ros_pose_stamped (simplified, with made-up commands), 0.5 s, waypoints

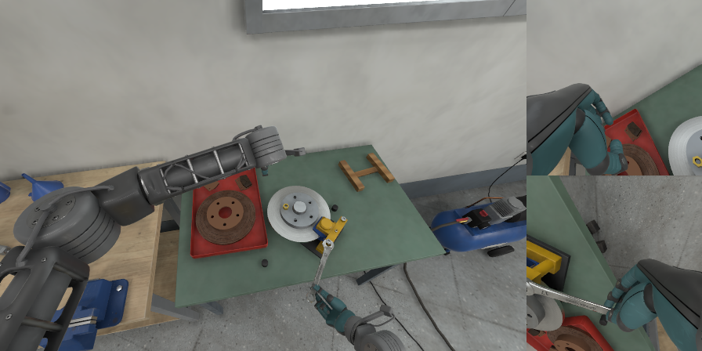R 375 -153 105, 72 69 -11, -8 -7 -99, 0, tips 14 41 123, 24 54 125, 6 55 124, -10 43 56. L 663 39 349, 3 0 -100, -95 -30 -3, 14, tips 17 -26 107, 17 -68 108, 6 -43 74, -10 -41 66. Base. Camera 234 5 860, 61 4 -79, 7 -100 0
right_pose: {position: {x: 0.3752, y: -0.1529, z: 0.1050}, orientation: {x: -0.684, y: 0.293, z: -0.262, w: 0.614}}
right_gripper: {position: 0.0000}
right_thumb: {thumb_x: 0.0145, thumb_y: 0.0408, thumb_z: 0.1232}
right_index: {index_x: 0.0240, index_y: 0.0537, index_z: 0.1251}
right_middle: {middle_x: 0.0058, middle_y: 0.0546, middle_z: 0.1244}
right_ring: {ring_x: -0.0100, ring_y: 0.0434, ring_z: 0.0559}
left_pose: {position: {x: 0.6634, y: 0.0395, z: 0.3494}, orientation: {x: -0.805, y: 0.594, z: -0.012, w: 0.012}}
left_gripper: {position: 0.0145}
left_thumb: {thumb_x: 0.0171, thumb_y: -0.0260, thumb_z: 0.1065}
left_index: {index_x: 0.0174, index_y: -0.0678, index_z: 0.1076}
left_middle: {middle_x: 0.0065, middle_y: -0.0432, middle_z: 0.0742}
left_ring: {ring_x: -0.0099, ring_y: -0.0406, ring_z: 0.0657}
base: {forward: 0.0000, left: 0.0000, turn_left: 0.000}

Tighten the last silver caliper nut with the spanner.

right_pose: {position: {x: 0.3704, y: -0.1522, z: 0.1056}, orientation: {x: -0.684, y: 0.292, z: -0.263, w: 0.614}}
right_thumb: {thumb_x: 0.0197, thumb_y: 0.0799, thumb_z: 0.0991}
right_index: {index_x: 0.0168, index_y: 0.0271, index_z: 0.1094}
right_middle: {middle_x: 0.0044, middle_y: 0.0353, middle_z: 0.1121}
right_ring: {ring_x: -0.0100, ring_y: 0.0435, ring_z: 0.0559}
left_pose: {position: {x: 0.6635, y: 0.0395, z: 0.3493}, orientation: {x: -0.803, y: 0.595, z: -0.013, w: 0.012}}
left_gripper: {position: 0.0153}
left_thumb: {thumb_x: 0.0170, thumb_y: -0.0256, thumb_z: 0.1064}
left_index: {index_x: 0.0173, index_y: -0.0683, index_z: 0.1075}
left_middle: {middle_x: 0.0065, middle_y: -0.0438, middle_z: 0.0727}
left_ring: {ring_x: -0.0099, ring_y: -0.0406, ring_z: 0.0658}
base: {forward: 0.0001, left: -0.0003, turn_left: 0.000}
